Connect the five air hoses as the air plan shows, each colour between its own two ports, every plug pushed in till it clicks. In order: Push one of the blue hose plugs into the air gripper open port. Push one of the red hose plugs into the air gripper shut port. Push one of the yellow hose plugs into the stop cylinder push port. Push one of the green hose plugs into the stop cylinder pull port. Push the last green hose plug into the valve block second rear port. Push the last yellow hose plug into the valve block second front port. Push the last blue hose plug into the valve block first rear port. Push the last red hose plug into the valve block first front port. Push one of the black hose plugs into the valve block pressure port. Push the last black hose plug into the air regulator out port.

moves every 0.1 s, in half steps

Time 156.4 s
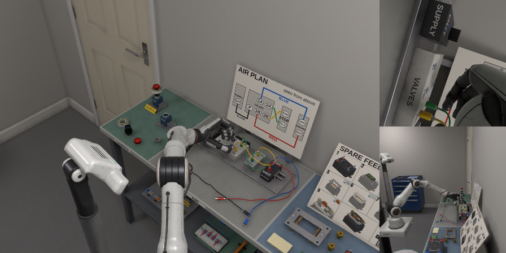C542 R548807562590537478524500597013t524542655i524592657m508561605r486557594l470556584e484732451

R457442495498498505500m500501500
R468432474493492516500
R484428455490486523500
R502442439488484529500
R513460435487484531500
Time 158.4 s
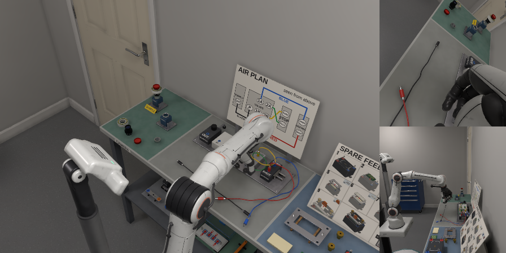C542 R551788500521597487439524576013t524542655i524592657m509562605r486557594l469556584e498707405

R518504437483484533500
R520510436483484533500
R518516437482482531500
R516522438482482531500
R517536440482484531500
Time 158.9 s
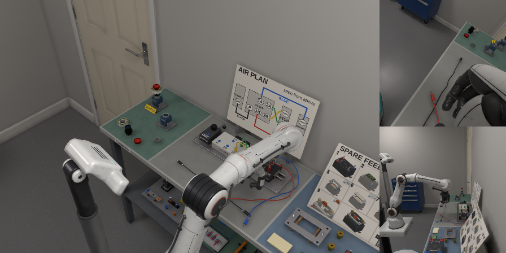C542 R553792484500598478423514563013t524542655i524592657m509562605r486557594l469556584e508711410

R517554440480484532500
R515574440482482531500
R513590445483484528500
R510594455487488522500
R507594469491492514500
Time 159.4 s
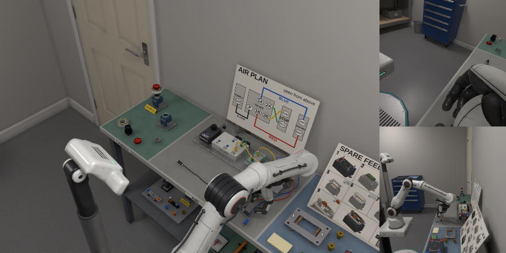C542 R556813470481592466413500550013t524542655i524592657m509562605r486557594l469556584e523720418

R502578482494496507500
R499560492496498501500
R499532498
R499512498
hold
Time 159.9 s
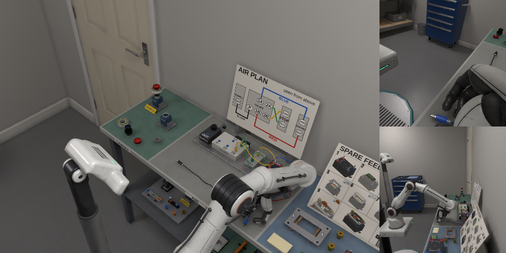C542 R556825469479590463413500549013t524542655i524592657m509562605r486557594l469556584e528725422

hold
hold
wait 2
R498500501
hold
hold
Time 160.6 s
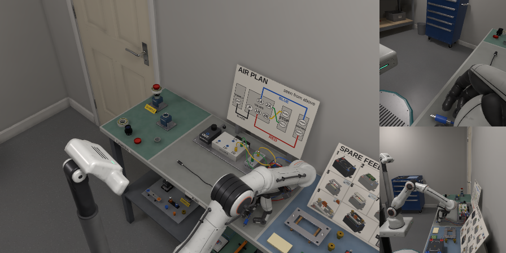C542 R556825469479591463413500549013t524542655i524592657m509562605r486557594l469556584e528725422

hold
R499500498
R497506499
R496510501
R497510503
R497508503
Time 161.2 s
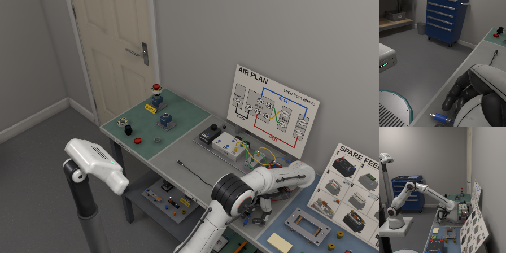C542 R555827470479591463413500549013t524542655i524592657m509562605r486557594l469556584e528726423

R496508501
R494508500
R494508500
R494508500
R496508501
